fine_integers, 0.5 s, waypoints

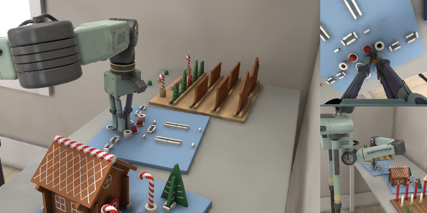R 499 234 36, 0 0 -100, -43 -90 1, 14. Base. Camera 910 -547 474, -33 85 -40, 93 38 3
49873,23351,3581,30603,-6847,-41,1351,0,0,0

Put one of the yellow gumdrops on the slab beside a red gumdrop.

49906,23343,3654,30681,-6865,8,2362,-43,-28,-4
